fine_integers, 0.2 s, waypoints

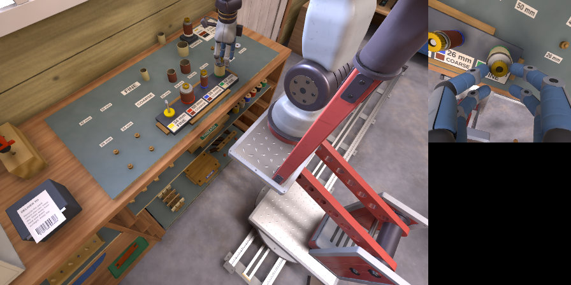R 626 -59 936, 0 0 -100, 41 -91 0, 28, tips 18 -22 147, 18 22 146, -18 22 146, -18 -22 146. Base. Camera 228 465 1444, 32 -38 -87, -75 -66 1
62635,-5912,93636,30720,6548,-12,2822,1793,-2196,14679,1842,2226,14618,-1842,2170,14622,-1842,-2225,14639,0,0,0

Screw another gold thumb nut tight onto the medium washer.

63137,-6611,93636,28162,13908,-10,2915,1793,-2180,14677,1842,2325,14709,-1842,2183,14617,-1842,-2261,14633,4,1,-5
